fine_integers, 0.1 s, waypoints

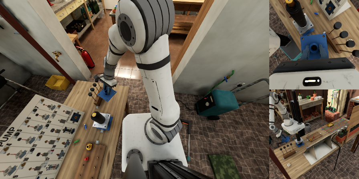R 328 332 220, -35 29 -89, 64 76 0, 32. Base. Camera -8 147 788, 52 -3 -85, -5 -100 0
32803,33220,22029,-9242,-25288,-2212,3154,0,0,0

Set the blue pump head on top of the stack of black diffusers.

30306,34032,25105,-7201,-25776,-1687,0,-1,0,8
